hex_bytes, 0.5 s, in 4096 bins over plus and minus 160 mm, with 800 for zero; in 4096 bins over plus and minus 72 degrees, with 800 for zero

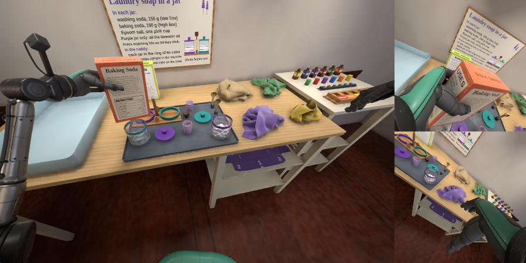R 410 206 240, 0 100 -1, -21 1 98, 96, tips 15 -12 123, 21 106 124, 4 106 125, -13 107 122, -28 104 102. L -287 218 471, 74 45 50, 56 1 -83, 54, tips 14 -5 124, 20 -74 125, 4 -75 125, -13 -76 121, -28 -88 110. Base. Head 3 37. Camera 497, 0 70 72, 100 1 0

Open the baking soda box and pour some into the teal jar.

800800800800800800000800800800800800800800800800800800800800800800994C0CC585F67E58FA968800800800800800800800800800800800800800800800800800800800800
